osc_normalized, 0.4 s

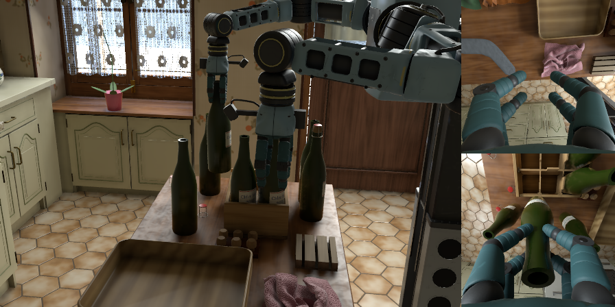R 541 -195 372, 1 0 -100, -12 99 0, 11, tips 20 -14 130, 19 14 131, -19 5 129, -19 -6 128. L 309 437 393, 0 0 -100, -3 -100 0, 33, tips 18 24 131, 19 -24 131, -19 -25 131, -19 25 131. Base. Camera 248 1240 724, 16 -93 -34, -98 -18 1

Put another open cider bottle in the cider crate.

[-0.400, 0.166, 0.074, -0.004, -0.014, -0.011, 1.00, 0.000, 0.000, 0.000, 0.000, 0.000, 0.000, 0.000, 0.000, 0.000, 0.000, 0.000, 0.000, 0.000, 0.000, 0.000, 0.000, 0.000, 0.000, 0.42, 0.000, 0.000, 0.000, 0.000, 0.000, 0.000, 0.000, 0.000, 0.000, 0.000, 0.000, 0.000, 0.000, 0.000, 0.000]
